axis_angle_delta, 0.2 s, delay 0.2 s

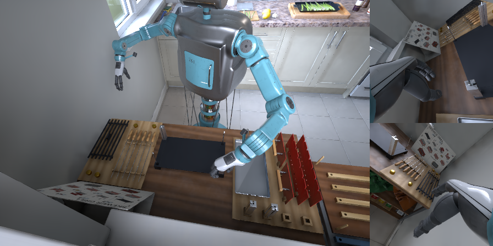R 386 -403 217, 0 0 -100, 90 43 0, 96, tips 15 -12 123, 21 106 124, 4 106 125. L 517 415 200, 0 0 -100, -82 57 0, 38, tips 15 -21 125, 24 -73 126, 7 -73 126. Base. Camera 837 552 921, -46 -46 -76, -64 76 -8

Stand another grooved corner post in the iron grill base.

right position: 0.0 0.0 0.0; thumb: 0.0 0.0 0.0; index: 0.0 0.0 0.0; middle: 0.0 0.0 0.0
left position: 0.4 4.7 -0.2; rotation: 0.01 -0.02 1.00 17.1; gripper: 3.8; thumb: 0.0 0.0 0.0; index: 0.0 -0.1 0.0; middle: 0.0 0.0 0.0
base: 0.0 0.0 0.0
